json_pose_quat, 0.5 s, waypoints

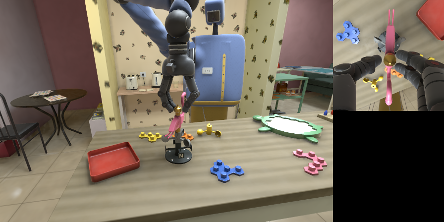R 772 -200 207, 0 0 -100, -30 -95 0, 28, tips 0 -26 177, 15 25 178, -15 25 178. Camera 1355 -154 403, -93 -14 -34, -14 99 -4
{"arm": {"position": [0.772, -0.200, 0.207], "rotation": [0.000, -0.988, 0.153, -0.002], "gripper": 0.028, "thumb": [0.000, -0.026, 0.177], "index": [0.015, 0.025, 0.178], "middle": [-0.015, 0.025, 0.178]}}

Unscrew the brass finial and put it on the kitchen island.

{"arm": {"position": [0.775, -0.201, 0.206], "rotation": [0.001, -0.794, 0.607, -0.001], "index": [0.015, 0.025, 0.179]}}
